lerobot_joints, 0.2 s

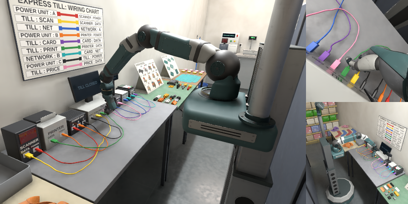R joints 12 70 65 45 169, 691 -142 858, 61 -1 -80, -80 1 -61, 0, tips 53 53 113, 21 45 120, 5 37 70. Torso joints 751. Base. Camera 22 709 1343, 36 -86 -36, -91 -40 5
{"j1.pos": 11.9, "j2.pos": 70.0, "j3.pos": 64.9, "j4.pos": 44.8, "j5.pos": 169.0, "grip.pos": 0, "thumb_x.pos": 53.5, "thumb_y.pos": 53.3, "thumb_z.pos": 113.1, "index_x.pos": 20.7, "index_y.pos": 45.3, "index_z.pos": 119.8, "middle_x.pos": 5.5, "middle_y.pos": 36.5, "middle_z.pos": 70.5, "t1.pos": 751.5, "forward.pos": 0.0, "left.pos": 0.0, "turn_left.pos": 0.0}

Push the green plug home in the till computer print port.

{"j1.pos": 12.0, "j2.pos": 72.0, "j3.pos": 63.0, "j4.pos": 44.7, "j5.pos": 169.0, "grip.pos": 0, "thumb_x.pos": 54.2, "thumb_y.pos": 53.0, "thumb_z.pos": 113.5, "index_x.pos": 20.5, "index_y.pos": 45.0, "index_z.pos": 119.4, "middle_x.pos": 5.1, "middle_y.pos": 36.5, "middle_z.pos": 69.9, "t1.pos": 751.5, "forward.pos": 0.0, "left.pos": 0.0, "turn_left.pos": 0.0}
